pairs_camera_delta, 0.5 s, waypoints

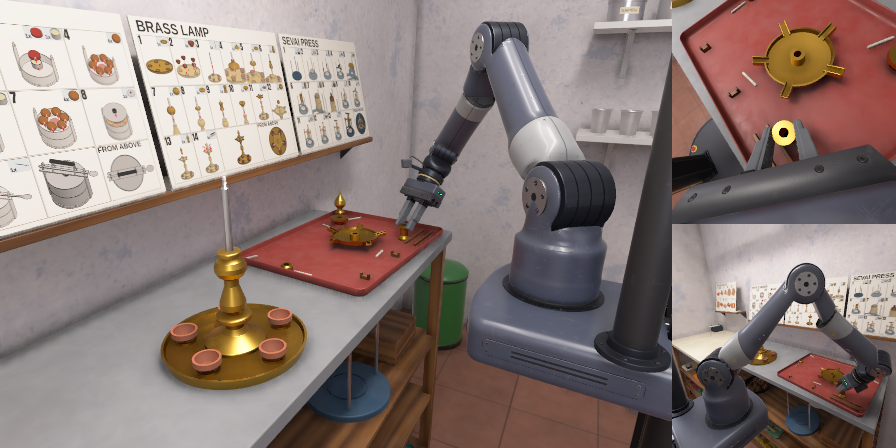R 183 0 1222, -49 87 -6, -57 -26 78, 29. Base. Camera 427, 0 -95 -31

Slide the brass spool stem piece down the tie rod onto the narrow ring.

position x=-11 y=-34 z=-29 rotation rx=+0.0 ry=-0.2 rz=-0.1 grip=-29
